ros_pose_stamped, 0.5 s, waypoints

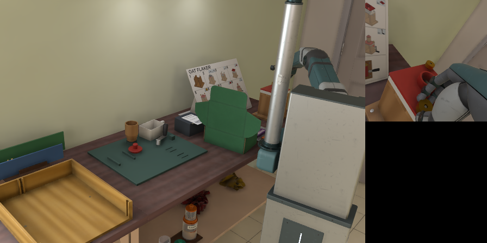R 741 423 986, 0 23 -97, 97 24 6, 17, tips 9 31 123, 23 59 125, 2 66 126. Base. Camera -1190 -148 1613, 78 48 -40, 54 -84 5
pose: {position: {x: 0.7408, y: 0.4227, z: 0.9864}, orientation: {x: -0.607, y: -0.786, z: -0.095, w: 0.071}}
gripper: {position: 0.0167}
thumb: {thumb_x: 0.0091, thumb_y: 0.0308, thumb_z: 0.1231}
index: {index_x: 0.0227, index_y: 0.0588, index_z: 0.1248}
middle: {middle_x: 0.0023, middle_y: 0.0662, middle_z: 0.1255}
base: {forward: 0.0000, left: 0.0000, turn_left: 0.000}

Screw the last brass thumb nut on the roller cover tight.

pose: {position: {x: 0.7445, y: 0.4181, z: 0.9876}, orientation: {x: -0.643, y: -0.750, z: -0.120, w: 0.102}}
gripper: {position: 0.0000}
thumb: {thumb_x: 0.0204, thumb_y: 0.0685, thumb_z: 0.1065}
index: {index_x: 0.0191, index_y: 0.0343, index_z: 0.1137}
middle: {middle_x: 0.0043, middle_y: 0.0459, middle_z: 0.1185}
base: {forward: 0.0001, left: 0.0000, turn_left: 0.002}
